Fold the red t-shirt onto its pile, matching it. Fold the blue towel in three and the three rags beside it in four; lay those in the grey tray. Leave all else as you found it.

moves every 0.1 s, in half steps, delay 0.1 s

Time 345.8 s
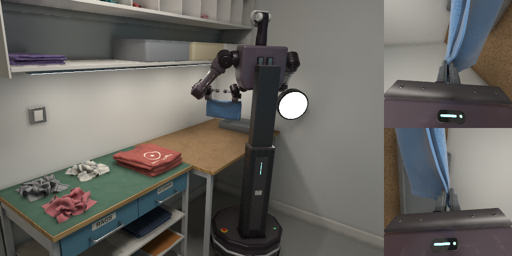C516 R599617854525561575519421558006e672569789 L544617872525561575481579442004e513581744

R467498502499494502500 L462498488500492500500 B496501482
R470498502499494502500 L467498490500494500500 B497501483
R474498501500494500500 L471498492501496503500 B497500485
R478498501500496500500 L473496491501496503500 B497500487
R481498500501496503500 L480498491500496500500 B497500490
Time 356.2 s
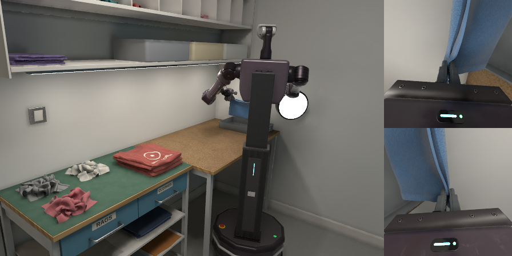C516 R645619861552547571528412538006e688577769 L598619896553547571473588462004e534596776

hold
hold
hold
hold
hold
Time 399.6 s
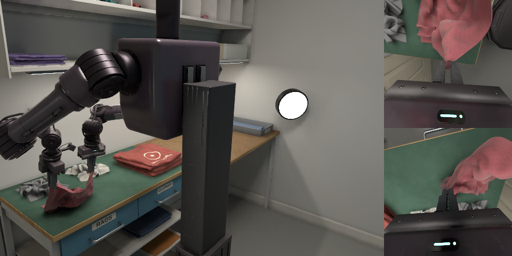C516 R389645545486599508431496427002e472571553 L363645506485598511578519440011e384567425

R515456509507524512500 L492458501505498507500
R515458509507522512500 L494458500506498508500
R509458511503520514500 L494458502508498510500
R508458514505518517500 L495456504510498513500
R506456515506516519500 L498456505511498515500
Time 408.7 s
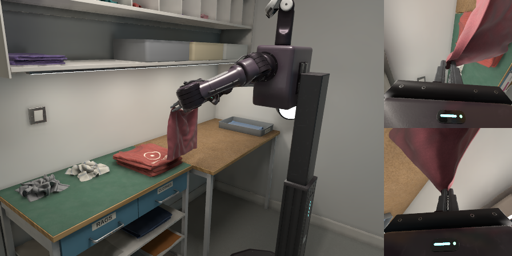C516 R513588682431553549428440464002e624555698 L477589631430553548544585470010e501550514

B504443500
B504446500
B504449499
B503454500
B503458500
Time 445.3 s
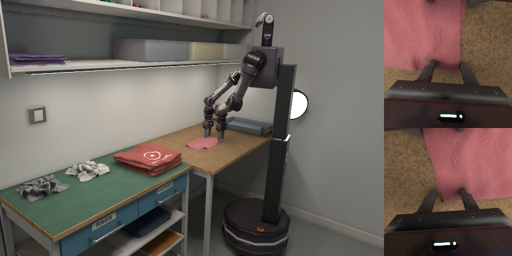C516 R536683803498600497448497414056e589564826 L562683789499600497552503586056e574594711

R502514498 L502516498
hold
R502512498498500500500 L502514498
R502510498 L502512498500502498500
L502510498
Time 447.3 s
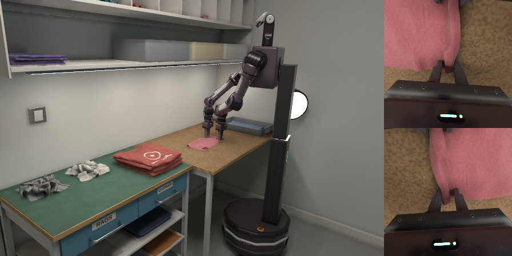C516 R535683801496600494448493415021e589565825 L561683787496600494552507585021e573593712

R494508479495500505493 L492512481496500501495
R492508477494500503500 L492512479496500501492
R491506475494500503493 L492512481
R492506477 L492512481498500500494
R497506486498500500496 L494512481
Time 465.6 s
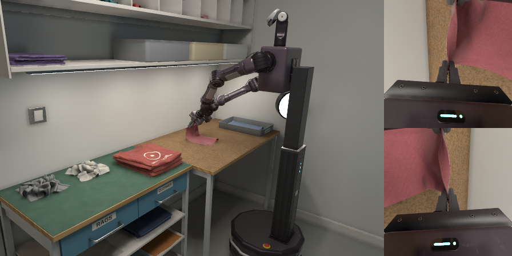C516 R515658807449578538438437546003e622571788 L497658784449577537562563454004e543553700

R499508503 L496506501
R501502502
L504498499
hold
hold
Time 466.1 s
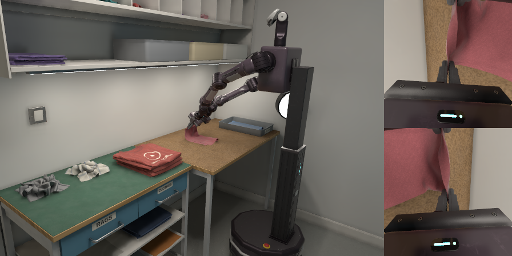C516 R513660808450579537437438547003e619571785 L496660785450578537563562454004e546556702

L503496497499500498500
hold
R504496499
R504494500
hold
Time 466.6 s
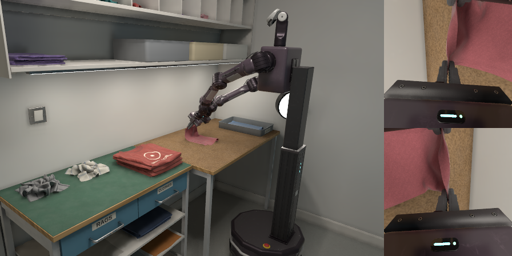C516 R513660808450579537437438547003e619571785 L496660785451579536564561453004e546556702

hold
hold
hold
R508500493499500498500 L507500491497500499500
R515500488498500494500 L514500486497500497500
R522502485495498493500 L521502483495500493500
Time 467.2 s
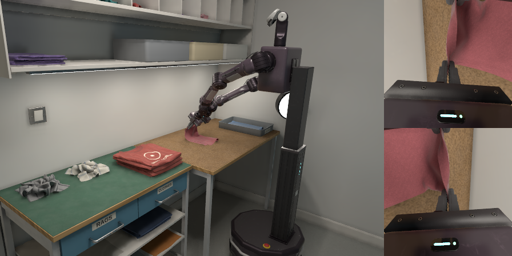C516 R514660808451579536436439547003e619571785 L496660785451579536564561453004e546556702

R528504483493498492500 L526504479495498491500
R531506480492498490500 L531506475492498490500e498494501
R531506475491498488500 L534506472491498488500e496492501
R534508476493500488500 L535506474491498488500
R534510476491500488500 L535510474491498488500
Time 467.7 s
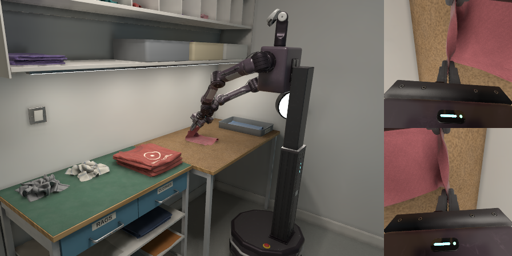C516 R520662803457585530431447549003e623572788 L503662779457585530569553450004e543553700

R533512475491498488500 L534512472491498486500
R533512475491498486500 L534512472491498486500
R534512476491498486500 L535512474491500486500
R534512476491498486500 L533512475491500486500
R533512479492498486500 L532512477491498486500
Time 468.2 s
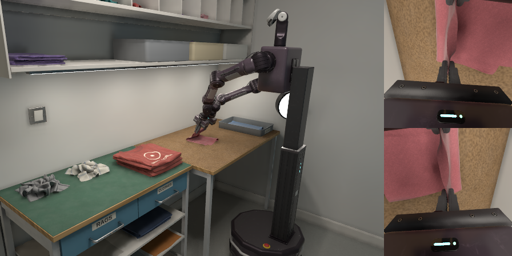C516 R529666797467592522425460552003e625573788 L512666772467592522575539447004e542553699

R529512480492498486500 L530514478491498486500
R525514482490498485500 L526516479491498486500
R523516483490498485500 L525514482492498486500
R520512486491500488500 L524512484493498488500
R518510487494500490500 L518510487492498490500
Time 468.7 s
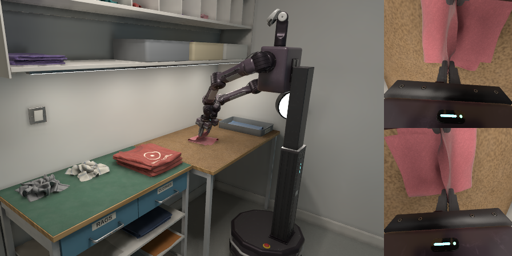C516 R536670792480597514419475554003e623574785 L520670767479597514581525446004e543555699

R515506490495500491500 L515506490495500491500
R512502493496498495500 L512504491496500495500
R507500497
hold
hold
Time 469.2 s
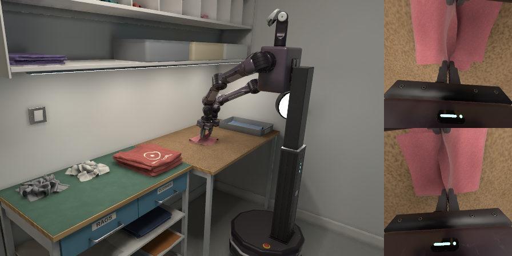C516 R539672790486599509418483554003e621573783 L523673765485598509582517446004e546557701

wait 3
L502496495
hold
L500498496
hold
hold
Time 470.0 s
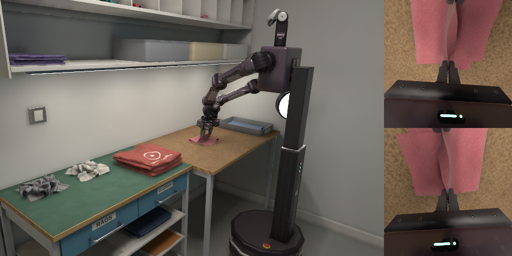C516 R539672790485598509418483554003e621573783 L522672765485598509582517446004e546557701

hold
R506498498 L505498496
R507498495 L507498495 B502500500
R508498493 L508496493 B504500500
R510498492 L509496490 B505500500
R514498491 L511498489 B507499500
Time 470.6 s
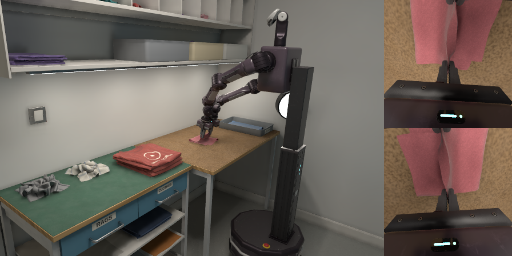C516 R539672789485598509418483554003e621574784 L523672765485598509582518446004e544557701

R517496487 L516498485e494494496 B509499500
R520498486 L518498485 B511499500
R521500483 L520498484 B512499500
R521498481 L521498481 B513499500
R523498481 L522498479 B513499500
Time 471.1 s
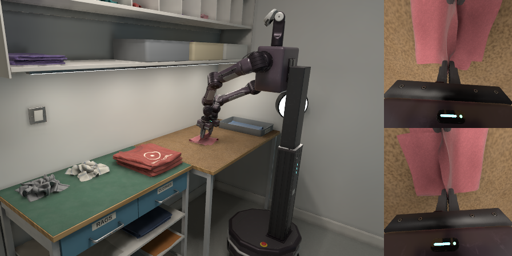C516 R539672789485598509418483554003e622576790 L523672765485598509582517446004e537555701

R524498478 L526498477 B514499500
R526498479 L526498477 B515499501
R528498479 L526498477 B516499500
R526498479e513504506 L526500477499500498500 B516498500
R526500477e511504507 L526500477 B516498500
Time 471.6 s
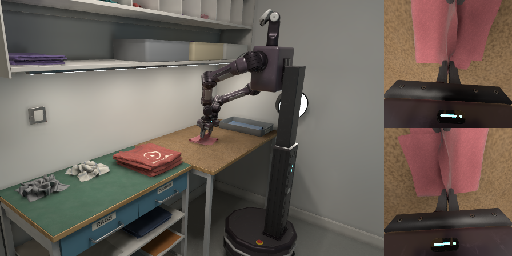C516 R539672789485598509418482554003e622579797 L523672764485598509582518446004e528555701

R524498480 L526498479 B516499500
R526498479 L524498480 B515499500
R524498480 L524498478e495496493 B514499500
R523498481 L522498479 B513499500
R521498481 L521498481 B513499500
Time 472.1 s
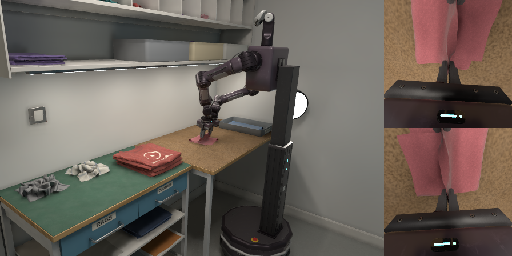C516 R539672789485598509418483554003e621581804 L523672764486599509582517446004e519555702

R520500484 L519500482 B512499501
R517500487 L517500487 B510499500
R513498489 L513498489 B508499500
R511496489 L511498489 B506500500
R510498492 L510498492 B505500500
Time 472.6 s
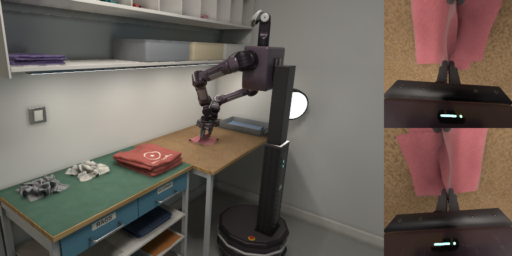C516 R539672789485598509418483554003e620582809 L522672765486599509582517446004e513555704

R507498495 L508498493
B501500500
hold
R504500499
hold
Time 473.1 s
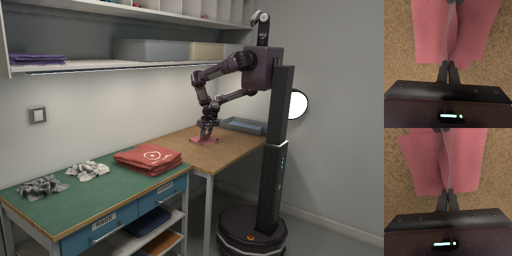C516 R539672789485598509418483554003e620583809 L523672764486599509582517446004e512555704

hold
hold
R503500497499502498500 L503500497499500498500
R507502495496502495500 L505504496496502495500
R511506494495502493500 L507506495495504493500
R514508492495504491500 L511508494495504491500
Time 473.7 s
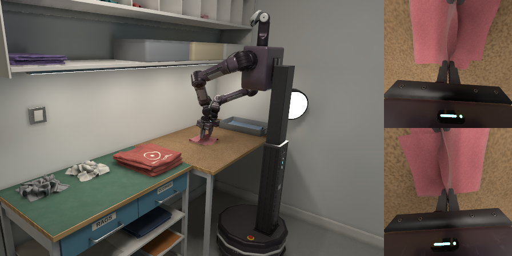C516 R539673789487599508418485555003e619583809 L523673764487599508582515445004e512555704

R515510490494506489500 L511510494492506490500
R515510490491506488500 L511510494491506488500
R517510487491506486500 L512512493491506488500
R517510489491506486500 L512512491493506488500
R514510491491504488500 L510510492491504488500
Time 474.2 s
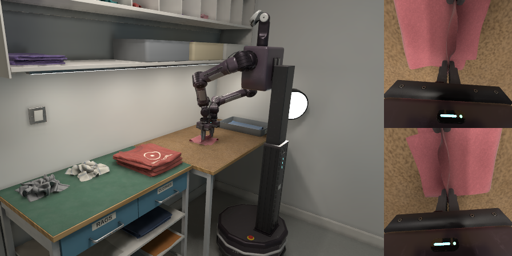C516 R543676786497600502420497560003e616584805 L525676763497600501580503440004e514557707

R512508491491504488500 L511508494491504488500
R512506491491504486500 L509506495491504488500
R510506492491504486500 L509506495491502486500
R510508492491504488500 L508506493489502487500
R512506491491502488500 L508508493489504489500
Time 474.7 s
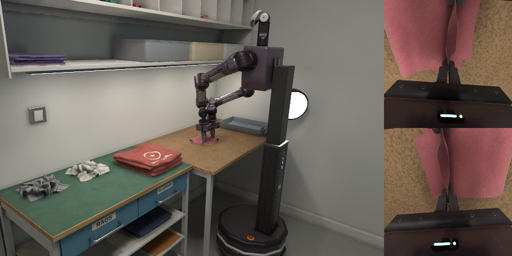C516 R546679784509599493423512562003e610583801 L527679761509599493578488438003e518559711

R511504494492502490500 L508506493492504490500
R510504492493502492500 L507504495493502492500
R508504493493502494500 L505502496495502493500
R505500496496502495500 L505500496
R504498499 L503498497497500499500
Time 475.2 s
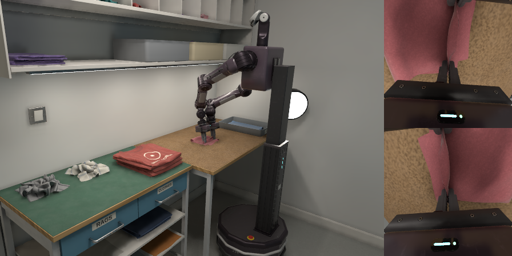C516 R548681782517597485426523563003e604582798 L529681760518597485574477437003e523561717

hold
L503498497
hold
hold
R505496496500500500510 L504498494502500499510
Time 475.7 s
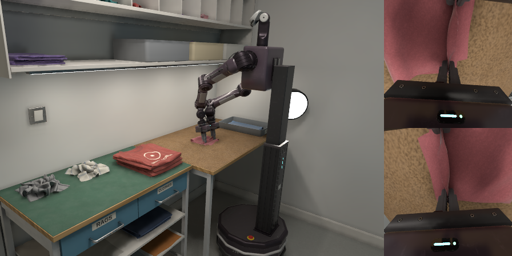C516 R548681782518597484426524563003e604582797 L529681760518597484574476437003e524562717

R509496495500500500519 L508496493502500499519
R512496491 L507496491
R512496491500500500531 L510496492500502500531
R512496491 L512494491
R512494491500500500531 L514494491498500501518
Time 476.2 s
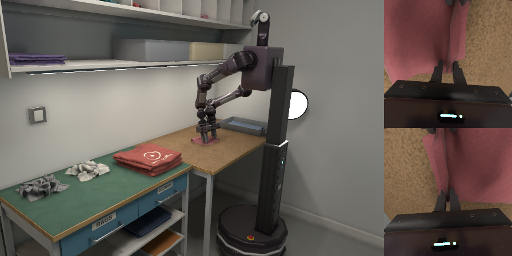C516 R550680781518597484426524563015e606583798 L530680759518597485574476437028e522561715

R512494491 L511496489
R512494491500500500509 L511496489500500500506
R512496491 L510496492
R508498493 L508496493
hold
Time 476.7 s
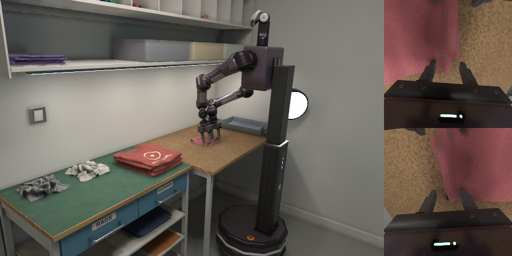C516 R552679779518597484426524563052e609584798 L533679756518597484574476437052e520561713

hold
hold
L502498499
L502498499
R502498499 L503498501
hold
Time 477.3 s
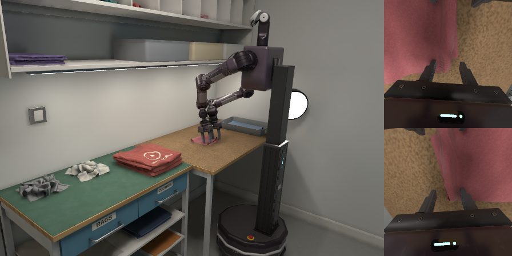C516 R552679778518597484426524563052e609584798 L533679756518597484574476437052e520561713

hold
hold
R497490503501500502497 L498492501501500502500
R492482507503500503495 L493482505503498503495
R487472511503498503500 L488472509503498503500
R484466515504498505500 L485466512504498505493
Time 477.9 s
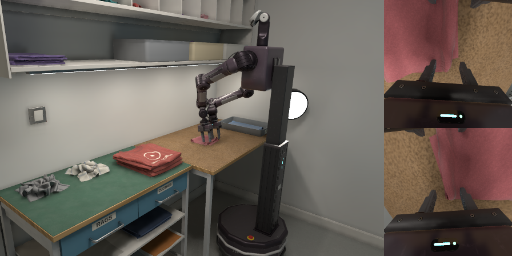C516 R551678780517597485426523563052e609584799 L533678757517597485574477437052e519560712

R476470520504498505500 L477472517505498507500
R468480527504496505496 L469480525505496507500e499482513
R459492533505496507500 L464492529504496505500
R457500533505496507500 L459498533504498505497
R457502533504496505500 L460502530504498505500
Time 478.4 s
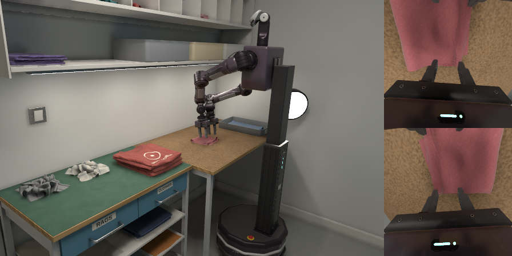C516 R543672786513599490423516561043e605580801 L525672763513599490577484439045e517555713

R458502535504498505496 L460502530505496507500
R457502533505498507500 L460502530505496507500
R459500533505496507500 L460502530504496505497
R465500531505496507500 L466502528504498505500
R471500526504498505500 L472500523504498505500
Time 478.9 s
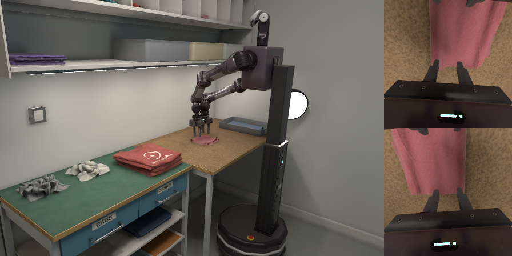C516 R531673796508599494420511559039e595573799 L513673772508599493580489441039e523557720

R480500516503498503500 L480498516503498503500
R486496509 L488498507501498504500
R497496503 L496498500
L501498497
hold
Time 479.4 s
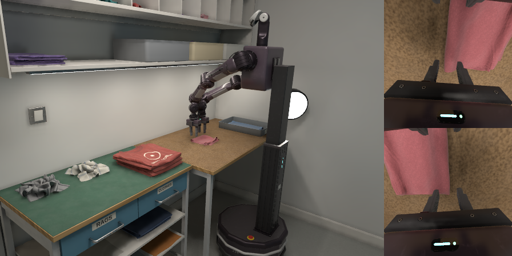C516 R525673801506600496419508558039e588568795 L508674777506600496581493442039e528558725

hold
hold
hold
L504496494
R509494496 L505494492
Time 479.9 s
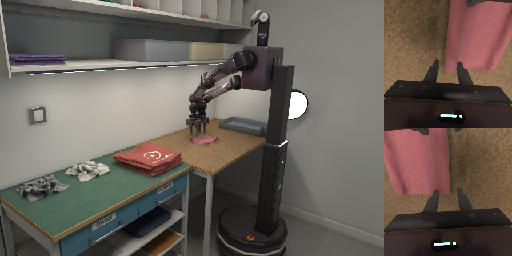C516 R525674801506600496419507558039e588568795 L508674777505600496581493442039e529558725

hold
hold
hold
hold
Le511512502
Le515520499
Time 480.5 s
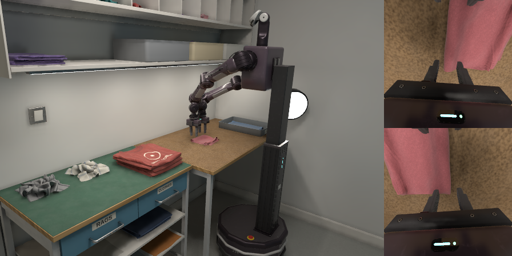C516 R525673801506600496419507558039e589569796 L508673777505600496581493442039e527558724

Le517522500
Le518520502
hold
Le513516499
hold
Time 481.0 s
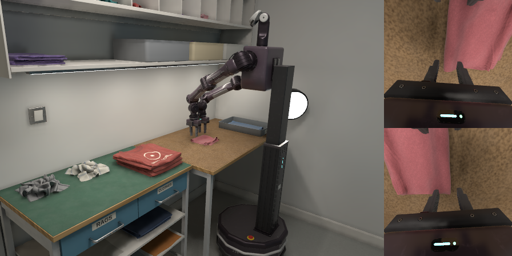C516 R525673801506600496419507558039e589569796 L508673777505600496581493441039e529562723

Le511516494
Le510518492
Le509518490
Le507516491
Le508518488
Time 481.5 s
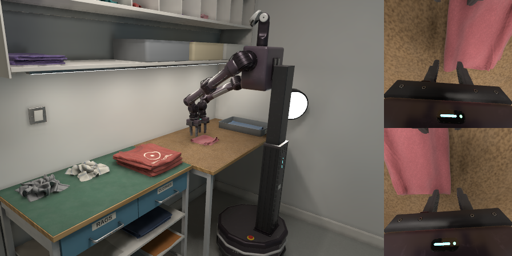C516 R525673801506600496419507558039e589569796 L508673777505600495581493442039e530568719

Le510520488
L504498499e512520487
Le515522488
Le518524487
Le521524488
